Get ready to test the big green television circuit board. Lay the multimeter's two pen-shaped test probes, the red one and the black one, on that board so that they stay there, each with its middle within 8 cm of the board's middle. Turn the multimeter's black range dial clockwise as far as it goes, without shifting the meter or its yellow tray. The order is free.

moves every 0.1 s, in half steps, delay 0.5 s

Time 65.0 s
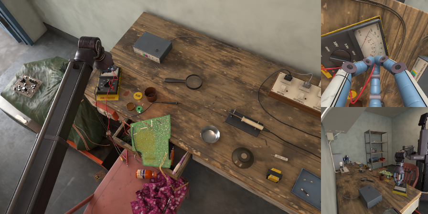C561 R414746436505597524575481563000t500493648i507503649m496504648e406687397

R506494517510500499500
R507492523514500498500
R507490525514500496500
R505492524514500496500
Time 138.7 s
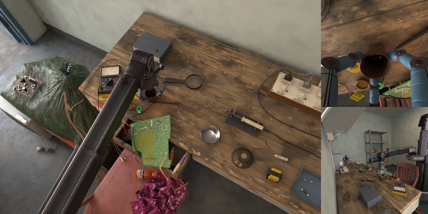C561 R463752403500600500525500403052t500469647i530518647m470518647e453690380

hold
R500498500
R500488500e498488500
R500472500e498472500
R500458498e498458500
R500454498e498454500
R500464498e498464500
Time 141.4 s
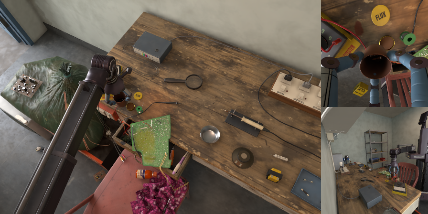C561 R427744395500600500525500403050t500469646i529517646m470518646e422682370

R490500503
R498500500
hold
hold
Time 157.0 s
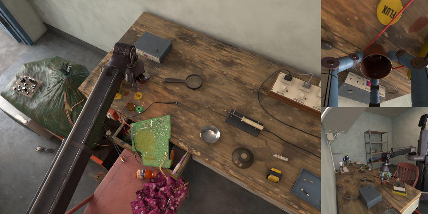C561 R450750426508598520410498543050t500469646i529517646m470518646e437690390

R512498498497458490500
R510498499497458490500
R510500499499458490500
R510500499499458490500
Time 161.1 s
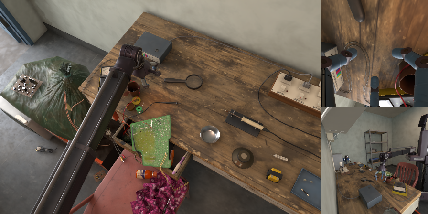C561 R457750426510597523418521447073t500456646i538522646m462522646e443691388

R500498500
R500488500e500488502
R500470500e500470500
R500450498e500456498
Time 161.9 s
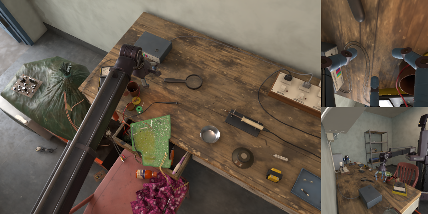C561 R457750426510597523418521447073t500456646i538522646m462522646e443690388

R500446500e503444506
hold
R500484500
hold
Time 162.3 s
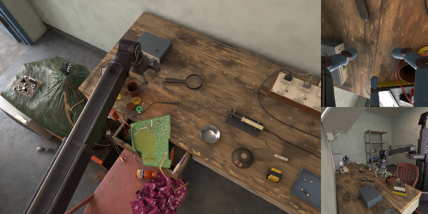C561 R457741426510597524418521447073t500456646i538522646m462522646e443682387

hold
R498500498501520506500t500498500i502501500m498501500
R495500495502544512500
R491500493503576520500
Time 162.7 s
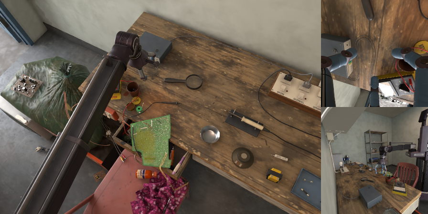C561 R457732426510597523418521447073t500456646i538522646m462522646e443673388

R489500491503600524500
R487502490503614526500
R487502490504620528500
R485502490503622526500
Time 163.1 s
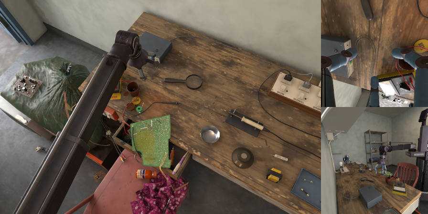C561 R457732425509597523415520451074t500455646i539523646m461523646e443673388

R487502490503622526500
R484502488503622524500
R486502488503622524500
R487502490503622522500
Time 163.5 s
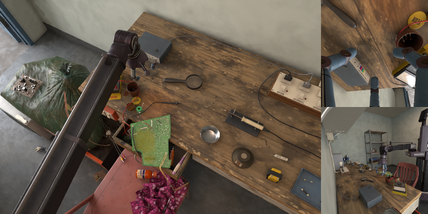C561 R455732424508598520400507506076t500454646i540523646m460523646e442672388

R487502490503624522500
R487502490501624520500
R487502490501624520500
R487502490500624518500
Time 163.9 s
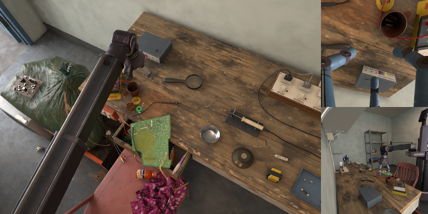C561 R453733422507598516429493570076t500454646i540523646m460523646e441672388

R489502489500624516500
R486502488500624516500
R488502487500624514500
R486502488498624514500
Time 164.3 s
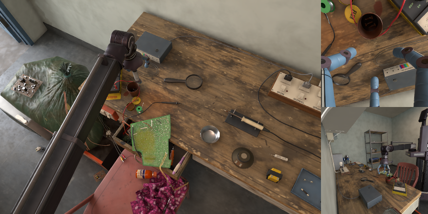C561 R450733420505599513494487599076t500454646i540523646m460523646e439672388

R487500490498624512500
R487500490498624512500
R487500490497624510500
R486500488497624508500
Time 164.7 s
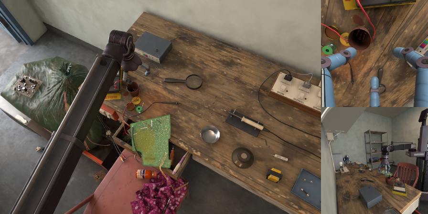C561 R448733418504599510563490577076t500454646i540523646m460523646e438672388

R486500488497624508500
R486500488497624506500
R486500488497622506500
R487500490495616505500
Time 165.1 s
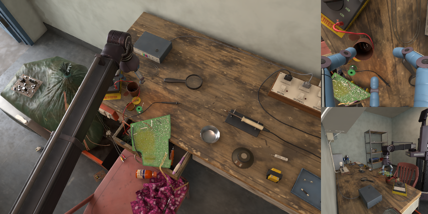C561 R446734416502600507599497516076t500454646i540523646m460523646e436672388

R489500491497606504500
R491500493496582503500
R495500495498558502500
R497500496498532500500
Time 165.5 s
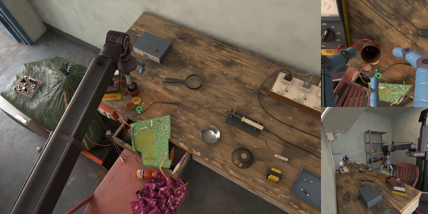C561 R443734414501600503584501446076t500454646i540523646m460523646e435672388

hold
hold
hold
R500500500500500500500
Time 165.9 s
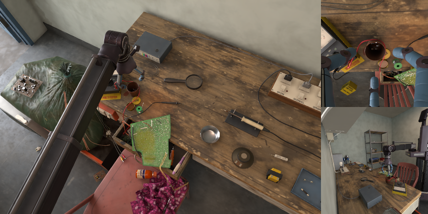C561 R441734413500600501540501409076t500454646i540523646m460523646e434672388

hold
R500500500500504500500
R500500500500510500500
R500500500500518500500
R500500500500528500500
R500500500500534500500
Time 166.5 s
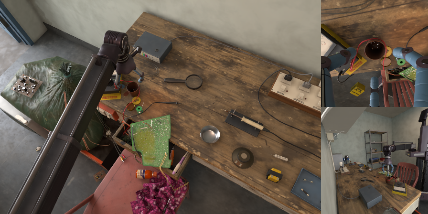C561 R441734412500600500531500405076t500454646i540523646m460523646e434672388

R500500500500536500500
R500500500500536500500
R500500500500534500500
R500500500500528500500
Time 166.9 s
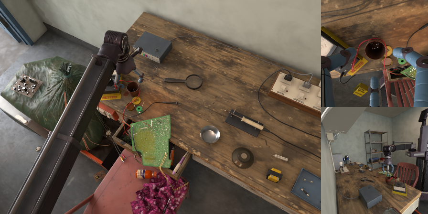C561 R441734412500600500525500403076t500454646i540523646m460523646e434672388

R500500500500520500500
R500500500500512500500
hold
hold
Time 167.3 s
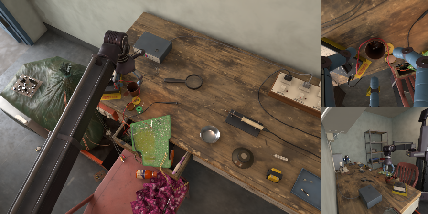C561 R441734412500600500504500400076t500454646i540523646m460523646e434672389

hold
hold
R500510500e500510500
R500526500e500526500
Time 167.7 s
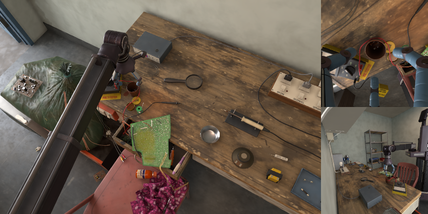C561 R441734412500600500492500400076t500454646i540523646m460523646e434672389

R500546500e500542500
R500560500e500554500
R500568500e500556500
R500568500e500558500
R500562500e500556500
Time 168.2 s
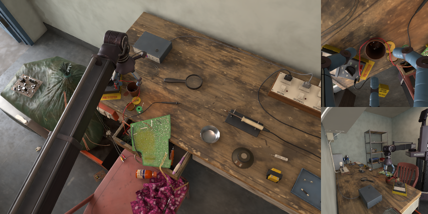C561 R441735412500600500492500400076t500454646i540523646m460523646e434673389

R500548500e500548500
hold
hold
hold
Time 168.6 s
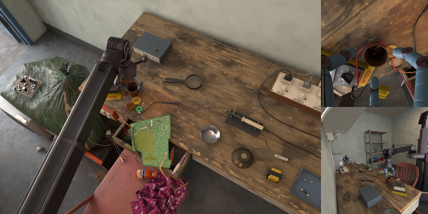C561 R441744412500600500492500400076t500454646i540523646m460523646e434681389

hold
hold
hold
R500496500
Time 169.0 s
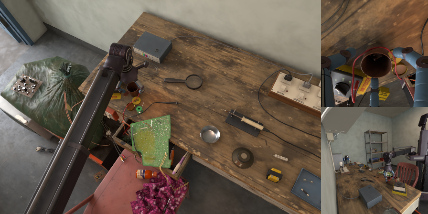C561 R441751412500600500492500400076t500454646i540523646m460523646e434689389

R500494500
hold
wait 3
Rt500505500i496497500m504497500
hold
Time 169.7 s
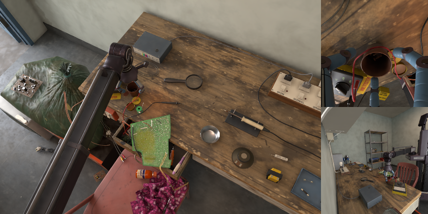C561 R441750412500600500492500400076t500454646i540523646m460523646e434689389

Rt500505500
Rt500505500i496498500m504498500
Rt500505500i496498500m504498500
Rt500505500i496498500m504498500
Rt500505500i496498500m504498500
Rt500505500i496498500m504498500
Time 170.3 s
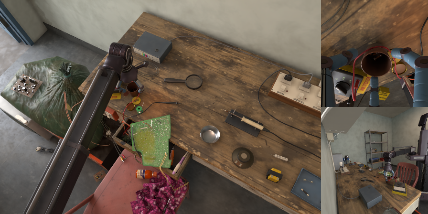C561 R441750412500600500492500400069t500458646i537521646m463521646e434689389

Rt500505500i496498500m504498500
Rt500505500i501500500m499500500
Rt500505500i501501500m499501500
Rt500502499i496498499m504498499
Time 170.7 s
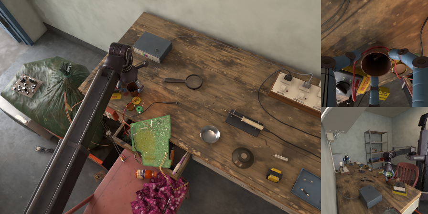C561 R441750412500600500492500400059t500464646i533519646m467519646e434689389

Rt500505498i490495498m510494498
Rt500508497i486492496m514492496
hold
hold
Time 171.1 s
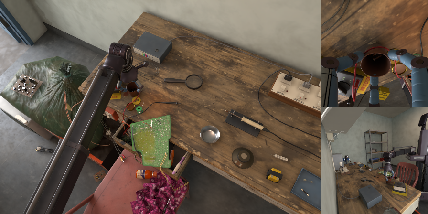C561 R441750412500600500492500400054t500469647i532518647m468518647e434689389

hold
R500496498
R500494498
hold
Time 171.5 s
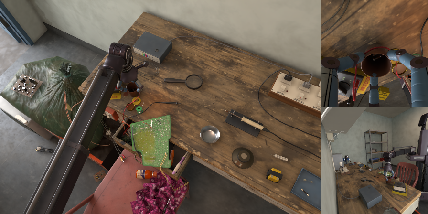C561 R441750412500600500492500400050t500471646i530517646m469517646e434689389

hold
hold
hold
hold
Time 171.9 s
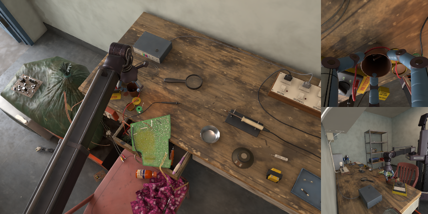C561 R441750412500600500492500400050t500471646i530517646m469517646e434689389

hold
R501500506502500500500
R501500510
R502500516504494497500
